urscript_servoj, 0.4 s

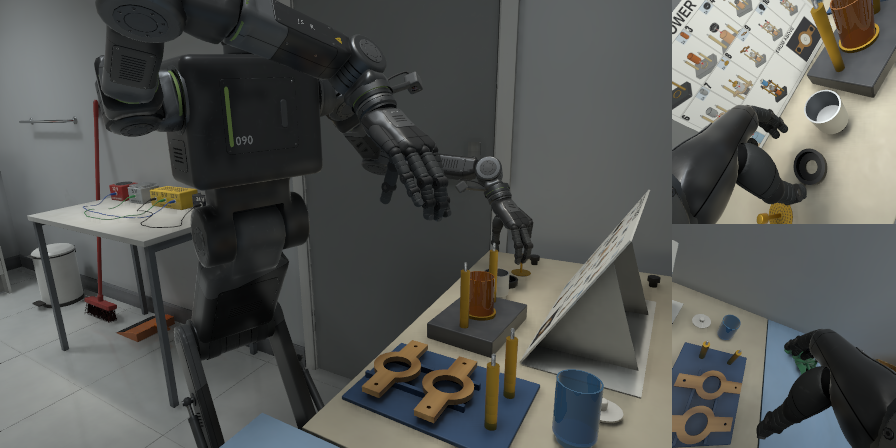R joints 114 8 -108 106 72 -75 102, 433 55 346, 0 0 -100, 100 0 0, 96, tips 15 -12 123, 21 106 124, 4 106 125, -13 107 122, -28 104 102. L joints -41 44 44 91 86 -58 -52, 223 587 88, 0 0 -100, -97 23 0, 74, tips 15 -2 124, 24 -91 125, 6 -91 125, -10 -41 66, -22 -39 59. Torso joints 374. Base. Camera 924 -410 503, -80 54 -27, 57 82 -5
servoj([1.9900, 0.1431, -1.8808, 1.8453, 1.2507, -1.3125, 1.7804]) # right
rq_move(0) # right
set_thumb([0.015, -0.012, 0.123]) # right
set_index([0.021, 0.106, 0.124]) # right
set_middle([0.004, 0.106, 0.125]) # right
set_ring([-0.013, 0.107, 0.122]) # right
set_little([-0.028, 0.104, 0.102]) # right
servoj([-0.7223, 0.7735, 0.7679, 1.5858, 1.4966, -1.0188, -0.9087]) # left
rq_move(59) # left
set_thumb([0.015, -0.002, 0.124]) # left
set_index([0.024, -0.091, 0.125]) # left
set_middle([0.006, -0.091, 0.125]) # left
set_ring([-0.010, -0.041, 0.066]) # left
set_little([-0.022, -0.039, 0.059]) # left
set_torso([0.374])
set_base([0.000, 0.000, 0.0000])

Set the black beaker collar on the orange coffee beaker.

servoj([-0.6931, 0.7610, 0.7311, 1.5384, 1.4939, -0.9966, -0.9559]) # left
set_little([-0.021, -0.039, 0.059]) # left
set_base([0.000, 0.000, -0.0002])
